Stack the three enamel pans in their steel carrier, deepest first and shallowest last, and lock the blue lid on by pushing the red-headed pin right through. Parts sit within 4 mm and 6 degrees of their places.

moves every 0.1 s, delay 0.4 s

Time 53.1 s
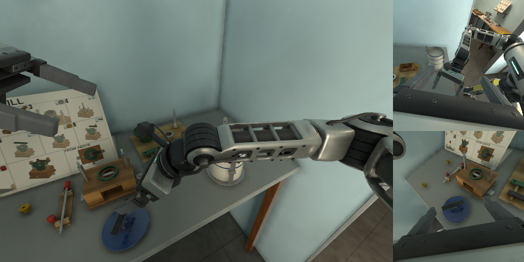C534 R461583308427567510514501599110e573544305 L460524300587547514516500401110e393564270 E496534

hold
hold
hold
hold
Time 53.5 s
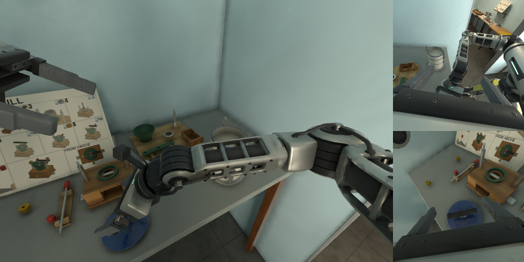C534 R450592303425566503504500600110e564551305 L460524300587547514516500401110e393564270 E496534

R500508501
R501516501
R501520501
R501520501
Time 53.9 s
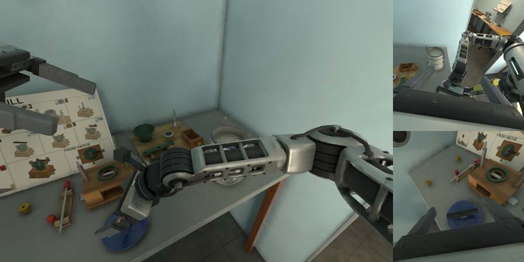C534 R450593303424565503504500600110e564551305 L460524300587547514516500401110e393564270 E496534

R500518500
R500514499
R500508499
R500503500
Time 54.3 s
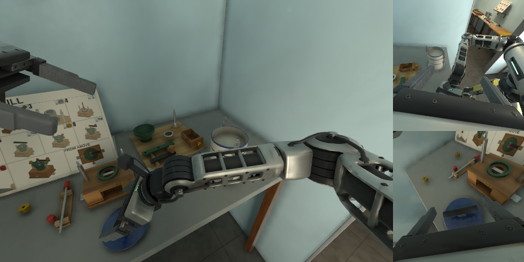C534 R451600303424565503504500600110e564555304 L460524300587547514516500401110e393564270 E496534

hold
hold
R500500500500499499460
R500500500500499499460
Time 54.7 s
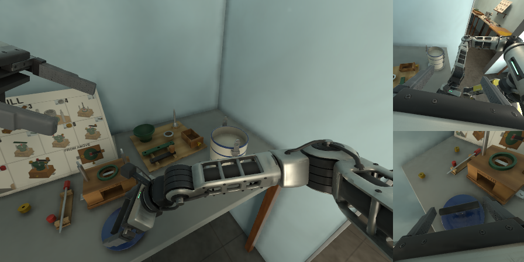C534 R451604303424565503504500600110e564558303 L460524300587547514516500401110e393564270 E496534

R500500500500500500460
R500500500500501500490
R500500500500500500490
R500500500500500500490
hold
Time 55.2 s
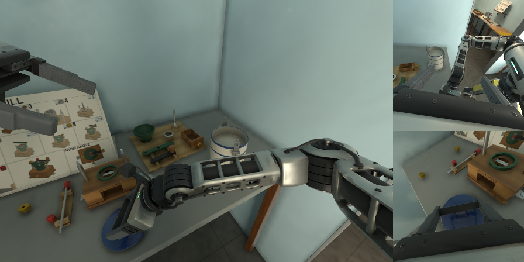C534 R451604303425566502503500600084e563557304 L460524300587547514516500401110e393564270 E496534

hold
hold
hold
hold
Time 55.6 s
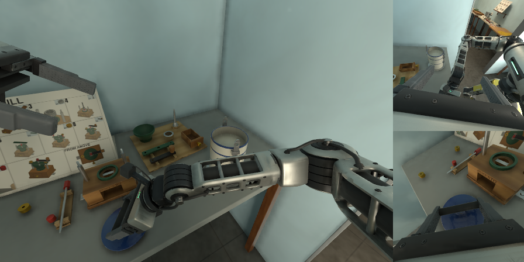C534 R451604303425566503504500600084e563558303 L460524300587547514516500401110e393564270 E496534

hold
hold
R500501501
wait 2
R500487501500502501500e501494501
R501473502500506501500e503490502
R507461506501512501500e507488502
R515458512500517500500
R524459519500519500500
R530463524500519500500
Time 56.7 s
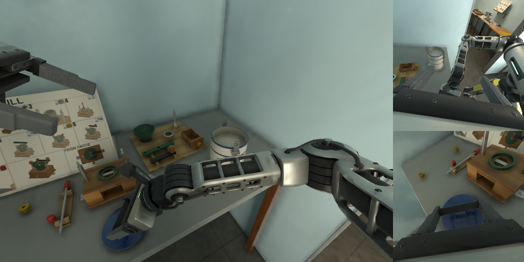C534 R451603303425566504505500600084e564557303 L460524300587547514516500401110e393564270 E496534

R534465525500519500500
R535464526500520500500
R535465526500520500500e521479498
R535465526500519500500e519478497
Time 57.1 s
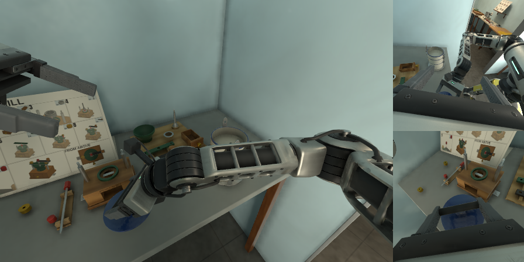C534 R457587308427566521527500596084e569552304 L460525300587547514516500401110e393565269 E496534

R536466526500519500500e518479496
R537467525500520500500e516480495
R538471526500520500500e516482494 Le500500500
R539475527501520500500e515485494
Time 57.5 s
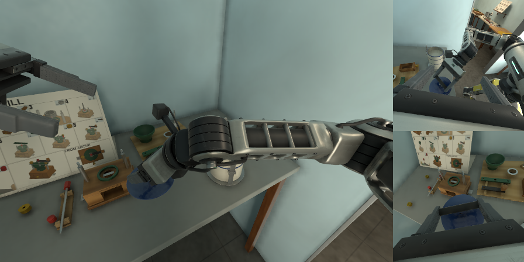C534 R472571319436565541554500584084e578545303 L460525301587547514516500401110e393565269 E496534

R541483528500520500500e517489492
R543486529500520500500
R545493529500520500500
R546497529501519500500
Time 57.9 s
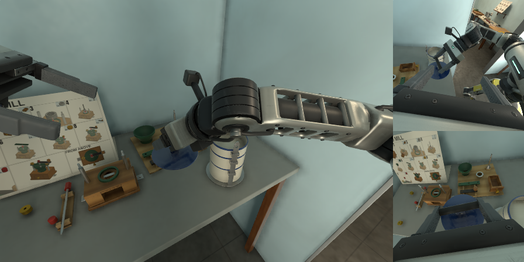C534 R490557332453565559578500562084e587535301 L460525301587547514516500401110e393565269 E496534

R546503529500519500500
R545504528500519500500
R536503522500515499500
R524501515500510499500
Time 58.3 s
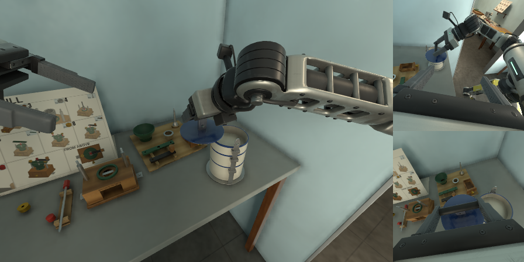C534 R506550343470565569592500540084e593532297 L460523300587547514516500401110e393564270 E496534

R512501508500505500500
R505500503
hold
hold
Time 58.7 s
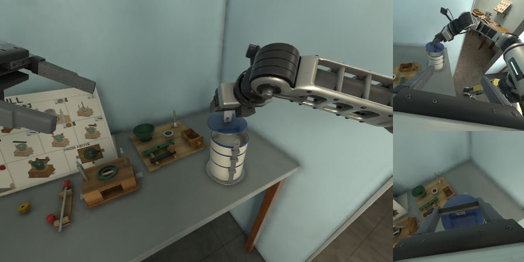C534 R526552355490565575599500513084e599533294 L460524300587547514516500401110e393564270 E496534

hold
hold
hold
R499500499
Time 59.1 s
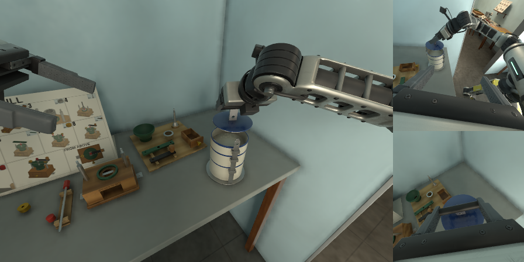C534 R528552356492565575599500511084e599533293 L460524300587547514516500401110e393564270 E496534

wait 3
R499511499
R498522499500501499500
R499527499
R499524499
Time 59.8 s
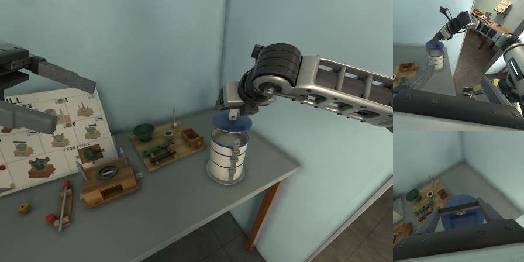C534 R528552356492565575599500511084e599533294 L460524300587547514516500401110e393564270 E496534

R500518499
R500511500
R500505500
R500503500
